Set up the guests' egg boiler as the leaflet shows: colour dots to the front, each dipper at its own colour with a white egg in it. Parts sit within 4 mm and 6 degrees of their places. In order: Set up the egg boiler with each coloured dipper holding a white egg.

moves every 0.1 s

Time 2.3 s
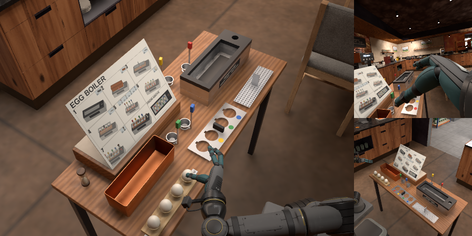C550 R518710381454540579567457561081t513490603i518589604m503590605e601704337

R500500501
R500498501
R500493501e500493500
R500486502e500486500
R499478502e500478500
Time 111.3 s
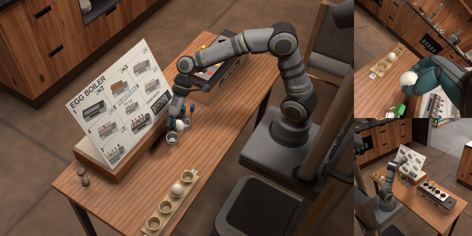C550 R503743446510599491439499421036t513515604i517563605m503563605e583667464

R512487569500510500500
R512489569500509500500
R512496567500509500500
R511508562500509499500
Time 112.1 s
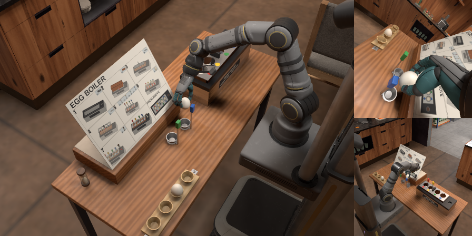C550 R510756479508599490426499433036t513515604i517563605m503563605e585670474

R501560506
R501551503
R501538501
R501526500
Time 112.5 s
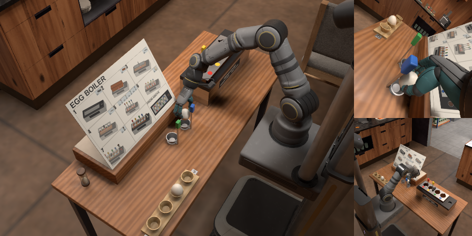C550 R510772480508599490425499434036t513515604i517563605m503563605e580676481

R500514500
hold
hold
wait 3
R500501501499500499500
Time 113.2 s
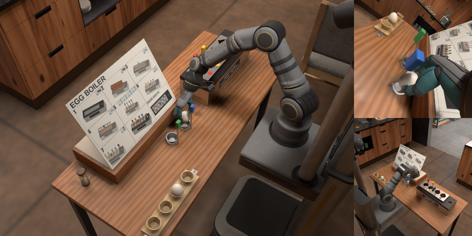C550 R510775480508599490425499434036t513515604i517563605m503563605e579678483

R499503501498500498500
R499507501497500498500
R500510500
R500514500
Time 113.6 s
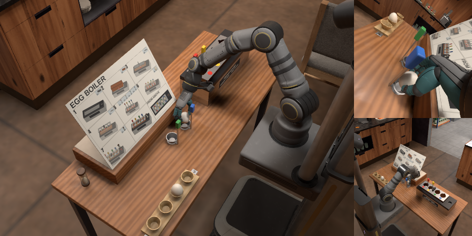C550 R510777480510599488425499434036t513515604i517563605m503563605e577680484

R500516500
R500515500
R500513501
R500509501
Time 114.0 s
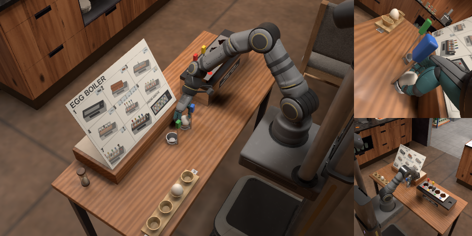C550 R510782480510599487425499434036t513515604i517563605m503563605e576682486

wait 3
Rt500507499i500495499m500498500
Rt501500500i500499500m500499500
Rt500499500i500501500m500501500
Rt500499500i500502500m500502500
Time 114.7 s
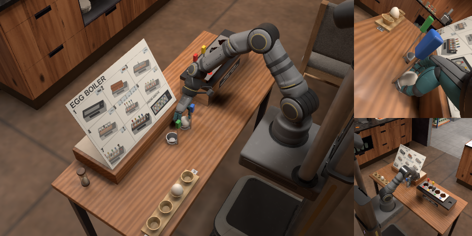C550 R510783480510599487425499434039t513513604i518564605m503564605e575683487

Rt500498500i500502500m500503500
Rt500497500i500503500m500503500
Rt500492500i500508500m500508500
R500498500
R500491500t500495500
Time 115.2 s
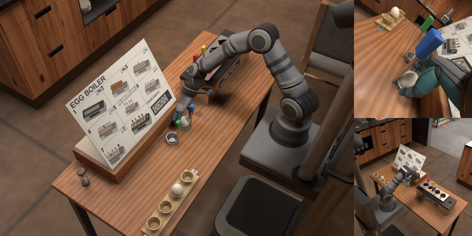C550 R510783480510599487425499434052t513507604i518571606m503571605e575683487

R500482500
R501468500500499500500
R501457500501496500500t500504500i500498500m500497500
R501451500502487502500t500510500i500492500m500491500
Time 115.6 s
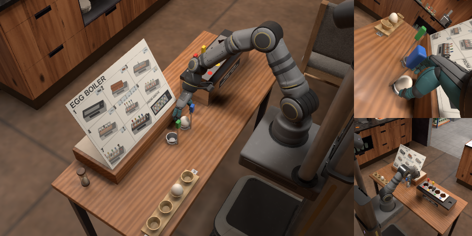C550 R510775480510599488426499433055t513506604i518573605m503573605e578679484

R501453500503477504500t499513500i500489500m500488500
R502462500504469506500t499507500i500492500m500492500
R502471500504466506500t500504500i500498500m501499500
R502478500504465507500t500499500i500497500m500498500
